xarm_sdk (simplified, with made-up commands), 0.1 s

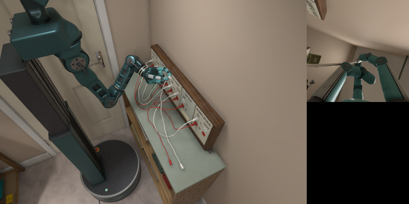R 460 -148 1253, 43 -84 34, -14 31 94, 21, tips 0 30 106, 11 6 151, -12 7 152. Base. Camera 151 -727 1864, 23 59 -77, 92 -39 -2
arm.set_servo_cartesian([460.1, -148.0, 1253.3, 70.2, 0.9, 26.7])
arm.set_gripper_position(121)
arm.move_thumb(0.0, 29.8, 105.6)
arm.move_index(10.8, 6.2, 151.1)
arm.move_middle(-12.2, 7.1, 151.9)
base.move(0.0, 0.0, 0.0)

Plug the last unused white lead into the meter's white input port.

arm.set_servo_cartesian([468.4, -131.6, 1189.6, 78.0, 6.9, 32.3])
arm.set_gripper_position(34)
arm.move_thumb(0.0, 29.7, 105.9)
arm.move_index(-6.8, -3.4, 139.8)
arm.move_middle(5.7, -2.7, 140.5)
